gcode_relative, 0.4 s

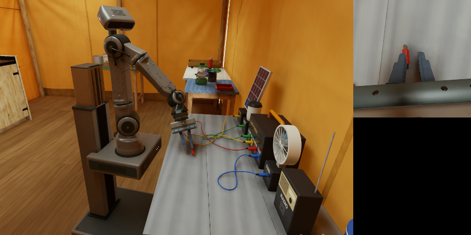R 403 -110 35, 37 -39 -84, -91 -35 -24, 19. Base. Camera 549 -934 511, -22 90 -37, 97 25 2

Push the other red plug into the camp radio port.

G91 G1 X6.0 Y1.4 Z-5.9
